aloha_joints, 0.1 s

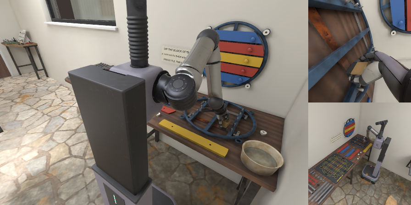R joints 124 -4 -16 124 2 36 -4, 436 -282 41, -3 -31 -95, 100 -9 -1, 41, tips 13 13 105, 20 66 105, 5 66 105, -8 37 47. Torso joints 809. Base. Camera -355 -345 594, 71 49 -51, 57 -82 0
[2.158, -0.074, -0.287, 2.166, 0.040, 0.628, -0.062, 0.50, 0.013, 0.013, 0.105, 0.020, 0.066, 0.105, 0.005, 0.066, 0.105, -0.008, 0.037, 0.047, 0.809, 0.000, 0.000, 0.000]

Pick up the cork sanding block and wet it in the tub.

[2.119, -0.069, -0.284, 2.146, 0.048, 0.648, -0.062, 0.32, 0.014, 0.024, 0.103, 0.020, 0.060, 0.104, 0.005, 0.060, 0.104, -0.008, 0.037, 0.046, 0.809, 0.000, 0.000, 0.000]
